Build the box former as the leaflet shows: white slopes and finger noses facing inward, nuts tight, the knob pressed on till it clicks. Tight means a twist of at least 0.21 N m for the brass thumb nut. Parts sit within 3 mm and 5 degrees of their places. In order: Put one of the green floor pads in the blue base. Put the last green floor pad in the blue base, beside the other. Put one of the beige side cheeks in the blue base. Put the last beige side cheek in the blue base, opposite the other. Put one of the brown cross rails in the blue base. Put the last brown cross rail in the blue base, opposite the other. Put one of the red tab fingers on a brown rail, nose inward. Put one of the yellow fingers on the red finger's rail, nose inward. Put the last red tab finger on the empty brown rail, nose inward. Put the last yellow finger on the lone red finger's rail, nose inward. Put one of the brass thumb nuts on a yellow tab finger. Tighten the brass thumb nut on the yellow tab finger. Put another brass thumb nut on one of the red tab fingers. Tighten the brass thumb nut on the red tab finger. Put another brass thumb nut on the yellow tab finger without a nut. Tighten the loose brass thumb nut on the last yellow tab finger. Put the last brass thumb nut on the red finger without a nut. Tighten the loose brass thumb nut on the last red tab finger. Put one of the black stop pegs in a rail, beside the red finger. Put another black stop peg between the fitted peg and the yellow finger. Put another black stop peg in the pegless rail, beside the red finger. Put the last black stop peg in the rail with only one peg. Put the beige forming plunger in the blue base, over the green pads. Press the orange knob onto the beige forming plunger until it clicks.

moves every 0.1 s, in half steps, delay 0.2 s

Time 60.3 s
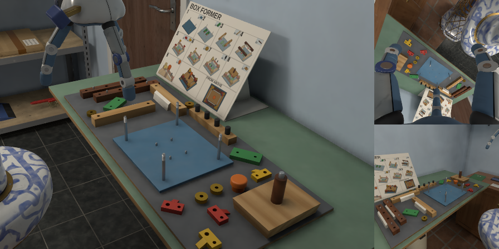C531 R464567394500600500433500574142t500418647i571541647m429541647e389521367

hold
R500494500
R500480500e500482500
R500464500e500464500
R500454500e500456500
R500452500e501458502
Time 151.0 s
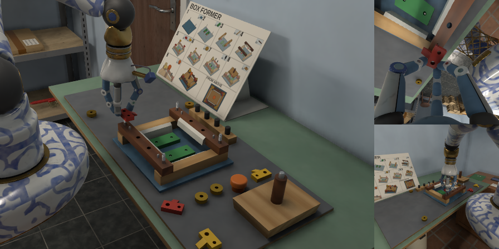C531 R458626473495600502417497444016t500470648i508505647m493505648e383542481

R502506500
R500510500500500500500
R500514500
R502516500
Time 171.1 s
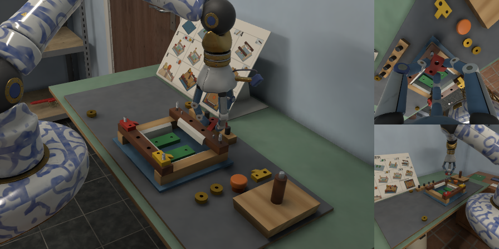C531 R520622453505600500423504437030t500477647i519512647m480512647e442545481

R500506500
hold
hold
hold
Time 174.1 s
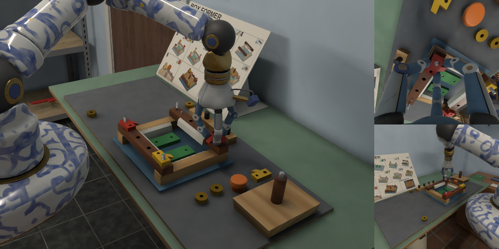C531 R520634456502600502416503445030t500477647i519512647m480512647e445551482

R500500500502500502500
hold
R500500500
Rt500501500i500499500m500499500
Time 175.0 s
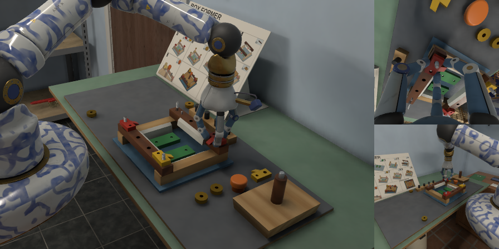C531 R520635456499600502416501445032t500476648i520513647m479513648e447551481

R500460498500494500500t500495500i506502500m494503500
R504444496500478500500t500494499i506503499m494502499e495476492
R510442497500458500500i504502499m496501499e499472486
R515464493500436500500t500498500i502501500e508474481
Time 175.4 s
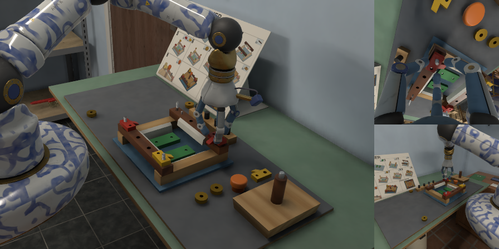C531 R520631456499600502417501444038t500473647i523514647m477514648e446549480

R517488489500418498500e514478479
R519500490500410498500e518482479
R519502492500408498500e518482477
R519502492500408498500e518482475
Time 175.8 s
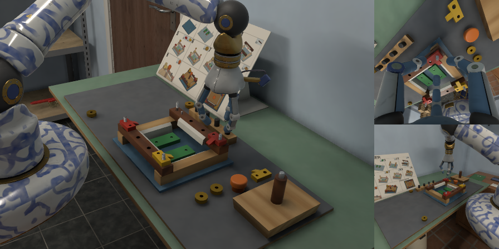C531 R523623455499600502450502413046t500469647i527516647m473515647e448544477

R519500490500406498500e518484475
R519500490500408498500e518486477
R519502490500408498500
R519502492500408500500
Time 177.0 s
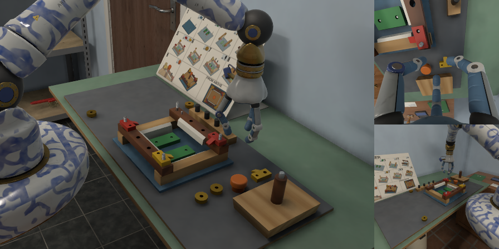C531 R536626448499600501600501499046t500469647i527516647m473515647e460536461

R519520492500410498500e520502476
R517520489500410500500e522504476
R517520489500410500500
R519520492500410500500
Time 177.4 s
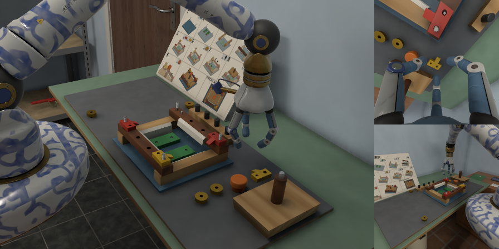C531 R540631446500600501578500563046t500469647i527516647m473515647e465536455

R519520492498410500500
R519520490498410500500
R517520489500410500500e520508478
R517522491500416500500e518512479
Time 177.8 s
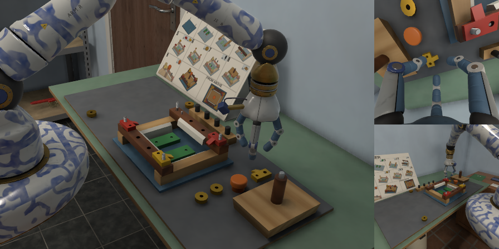C531 R544636444499600500521500598046t500469647i527516647m473515647e470538449

R517526493500424500500e518514479
R511530493500446500500e515514485
R504528496500470498500
R502518498500488498500
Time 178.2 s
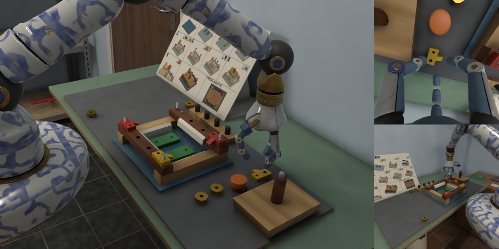C531 R547641442499600500459500591046t500469647i527516647m473515647e475541444

hold
R500500500500500500500
hold
hold
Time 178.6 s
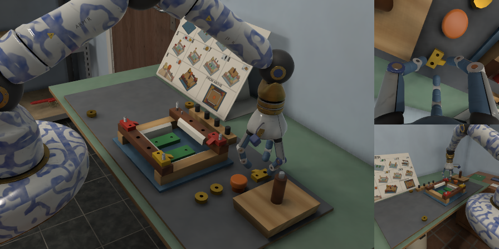C531 R548645442500600500447500585046t500469647i527516647m473515647e477542443

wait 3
R496510498
R494520495
R496524496
R500520498
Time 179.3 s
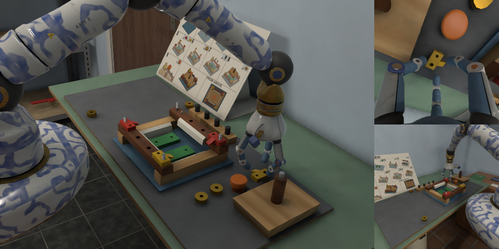C531 R548647441500600500447500585046t500469647i527516647m473515647e477543443

R500512498
hold
hold
R500500500
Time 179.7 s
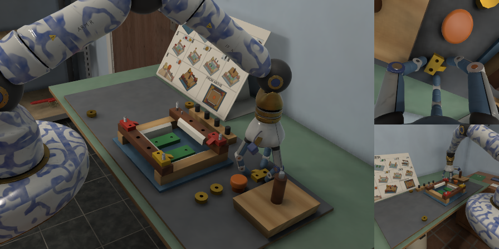C531 R547650441500600500447500585046t500469647i527516647m473515647e478544443

Rt500507500i496497500m505498500
hold
Rt500507500i496497500m505497500
Rt500506500i495497500m504497500
Rt500506499
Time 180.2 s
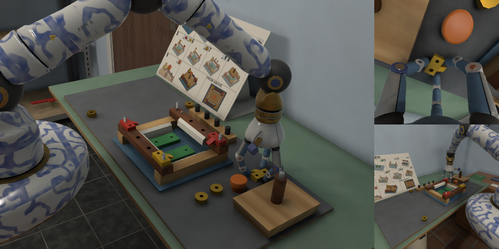C531 R548650441500600500447500585037t500474647i524514647m477514647e478544443

Rt500509498i495497499m505497499
Rt500511497i494496499m506496499
Rt500512495i494495498m506494498
Rt500512495i495492498m505492498
Rt500511494i496490497m504490497
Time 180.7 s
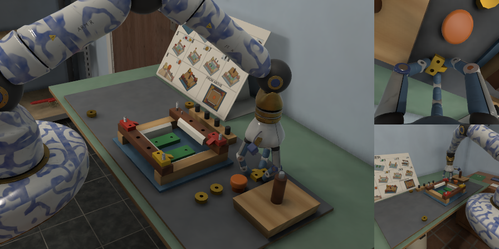C531 R548650441500600500447500585031t500478648i520514647m480514647e478544443

Rm503490497
hold
hold
R498480502500506500500
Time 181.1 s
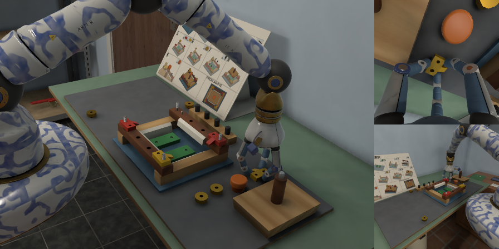C531 R548650441500600500447500585030t500478647i520513647m480513647e478544443

R495460506500512500500
R487446511500532500500
R478442520502552500500
R476444526502566498500e461468529
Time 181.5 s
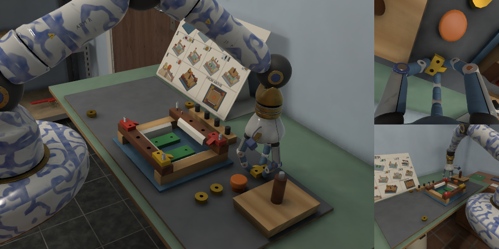C531 R547646442500600500451500587030t500477647i520513647m480512647e476542444

R471450530502574500500e461474535
R469454529502576500500
R471454530502578500500
R469458529502580502500
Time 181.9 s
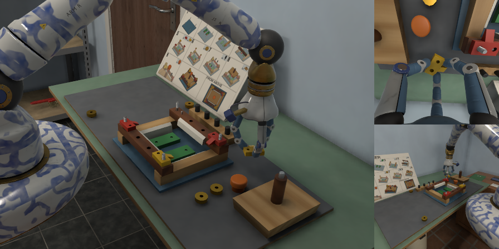C531 R541633448501600501502499600030t500477647i520513647m480512647e466533451

R469466529502580502500
R469476531502582502500e463494533
R467486531502582502500e465500537
R467494533502584502500
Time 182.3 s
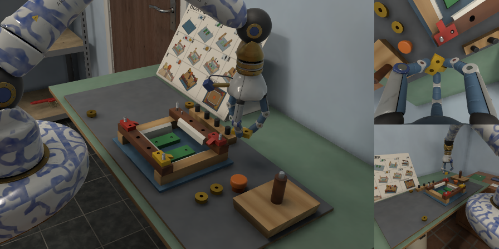C531 R534624454501600502558498581030t500477647i520513647m480512647e458529456

R469498531502586500500
R469500529502584502500
R467498531502584502500
R467498531502584502500e463510535
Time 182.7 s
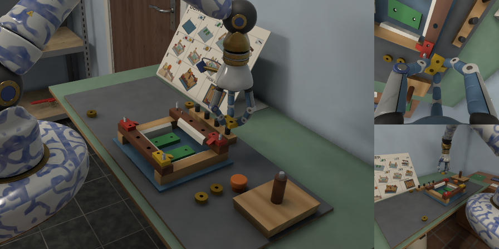C531 R527623461502600502595498531030t500477647i520513647m480512647e450530463

R467498531502584502500e463512535
R469498531502584502500e463510531
R469498531504586502500e463510531
R467498533504586502500
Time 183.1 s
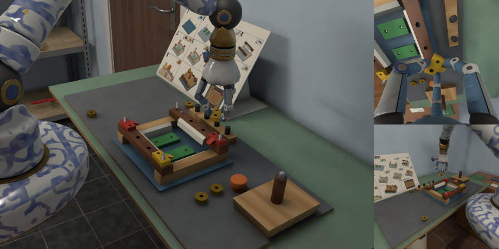C531 R520623468501600503595500468030t500477647i520513647m480512647e442531471

R467500533502584502500
R467500531502584502500
R467498531504584502500e462518527
R469498531504584502500
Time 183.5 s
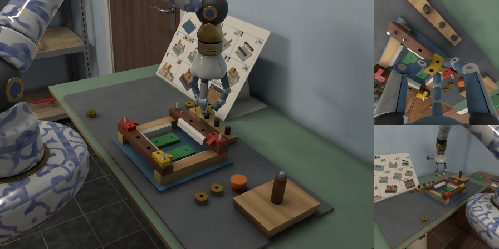C531 R514622474502600504563502422030t500477647i520513647m480512647e436533475

R469498531504584504500
R467498531504584504500
R467498531502586504500e460522525
R467500533502586504500e460526525
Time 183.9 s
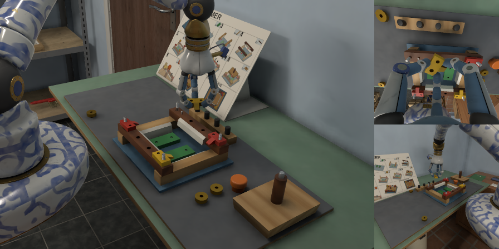C531 R507622481502600505505505400030t500477647i520513647m480512647e428537481

R469500531504584502500e462524521
R472502528504578502500e464522517
R474508526504570504500e471522514
R482518521502550504500
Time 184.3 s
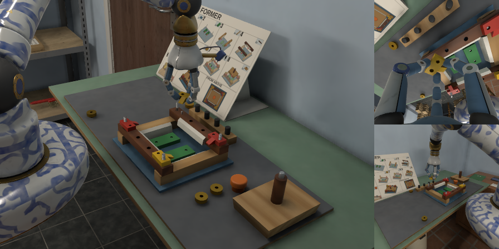C531 R500622488502600505444506417030t500477647i520513647m480512647e419542485

R491524511502528502500
R496516504500512500500
R498506500500504500500
hold
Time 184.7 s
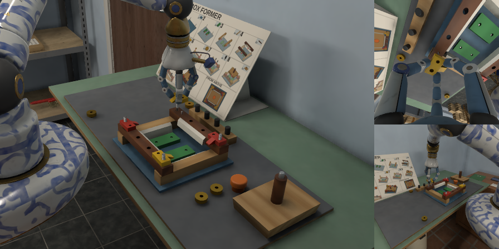C531 R496626493502600506417505444030t500477647i520513647m480512647e415546488

hold
hold
hold
hold
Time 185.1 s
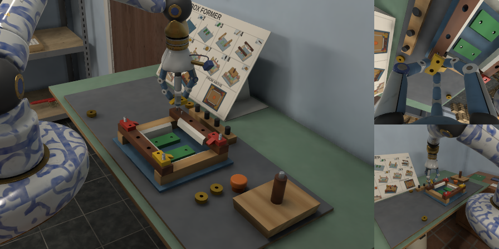C531 R495626493502600506416505446030t500477647i520513647m480512647e414546488

R500502500500498502500
R500506500498496502500
R502508498
R502510498
R500512500
R500514500
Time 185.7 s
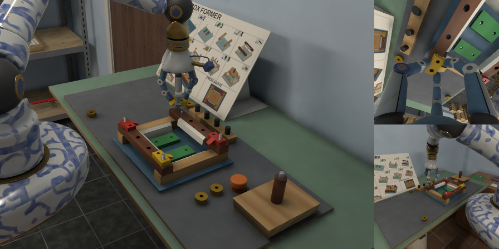C531 R496628493501600505417504444030t500477647i520513647m480512647e415547489

R500516498
R500516498
R500518500
R500518500
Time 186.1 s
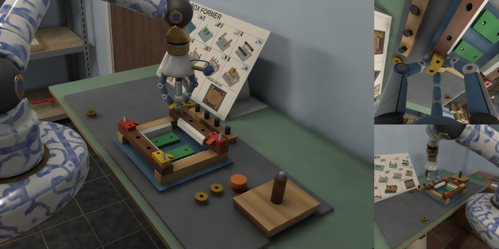C531 R496631493501600505417504445030t500477647i520513647m480512647e416548489

R500514502496500502500
R500508502490500501500
R500504502492500501500
hold
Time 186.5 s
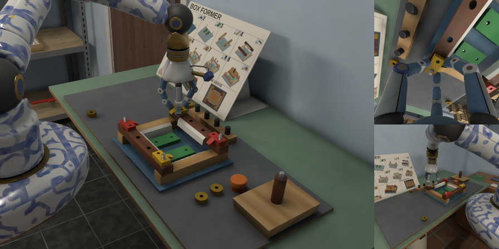C531 R496635493501600503417502444030t500477647i520513647m480512647e416551490

hold
Rt500501500i500499500m500499500
Rm500499500
Rt500500499i501500500m499500500
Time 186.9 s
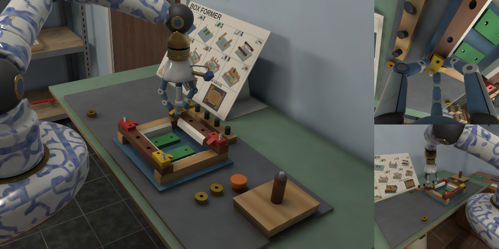C531 R495635493500600500417500444030t500477647i520513647m480512647e417552490

Rt500500499i501500500m499500500
Rt500499500i502501500m498501500
Rt500498500i502501500m497501500
Rt500495500i506503500m494503500
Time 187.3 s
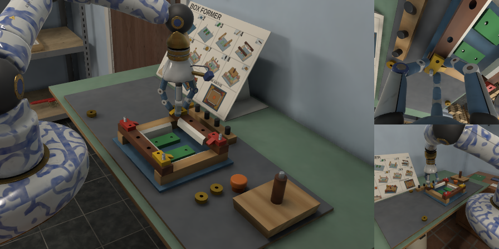C531 R495635493500600500417500444033t500475647i520513647m479513647e417552490

Rt500495499i505502499
Ri504501499m497501499
Rt500499500
hold
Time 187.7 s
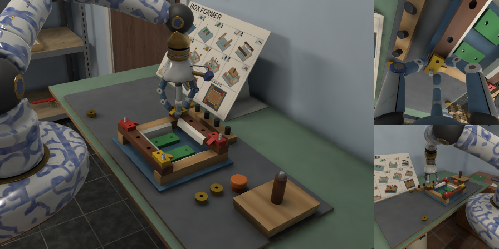C531 R495635493500600500417500444044t500470647i525516647m474516647e417552490

hold
R500496500
R500480500i500499500
R500460502500496500500e494486495
R501446508500478500500e497480492
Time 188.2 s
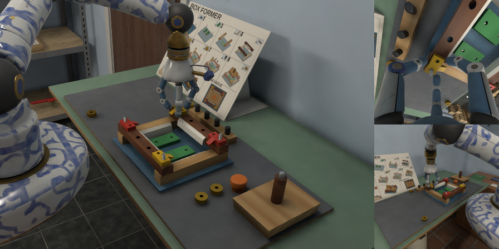C531 R495634493500600500417500444044t500470647i526516646m474515646e417551490

R505448516500458500500
R508468525500438502500
R509492531498422502500
R509504533498414500500e514494495
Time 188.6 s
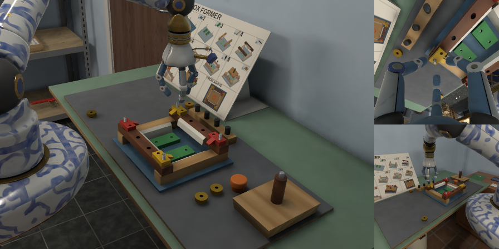C531 R496624496501600500431501427044t500470647i526515646m474515646e416547488

R509506533500412500500e514496497
R509506533502412500500e516494495
R509508535502412500500e519494494
R507508535500412500500e519496494
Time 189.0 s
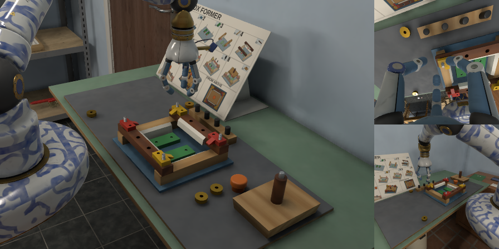C531 R498624503500600499489499401044t500470647i526515646m474515646e419545487

R507508533500412500500e518498496
R509512533500412500500
R509518533500414500500
R509520533500416500500
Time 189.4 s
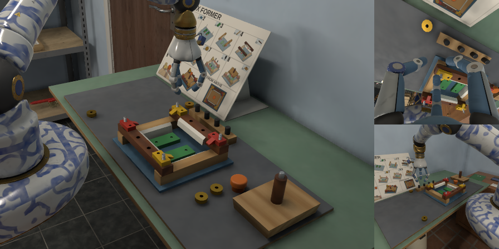C531 R500627511500600500560500420044t500470647i526515646m474515646e425544486

R507522533500414500500e522510500
R507522533500414500500e522514502
R507524533500414500500e524514500
R509524533500414500500e526516500
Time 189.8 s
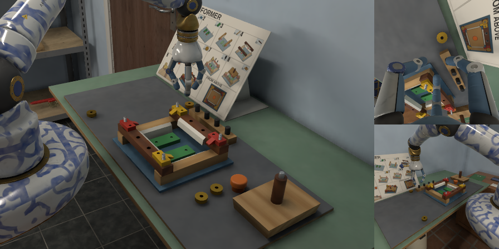C531 R501632518500600499596500472044t500470647i526515646m474515646e430547486

R509522533500416500500e526516500
R507526531500420502500e526520500
R506530527500430502500e524522500
R506532519502452500500e516522503
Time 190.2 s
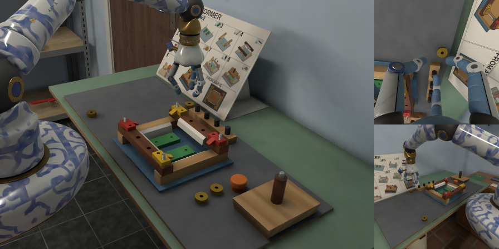C531 R503637525500600499594500534044t500470647i526515646m474515646e436551486

R503530508502474500500e508516503
R500518504
R500508500
hold
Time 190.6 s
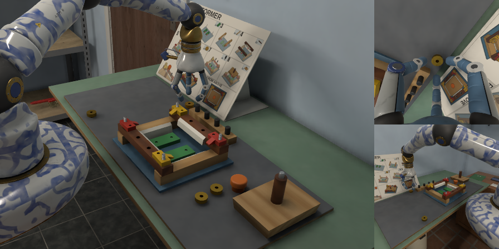C531 R504643528500600500583500556044t500470647i526515646m474515646e439555486

hold
R500498500
hold
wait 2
R500512502
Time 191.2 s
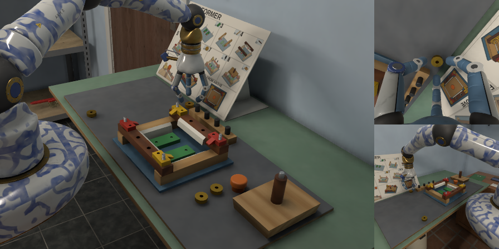C531 R504643528500600500583500556044t500470647i526515646m474515646e439555486

R500524504
R500528504
R500524500
R500514500
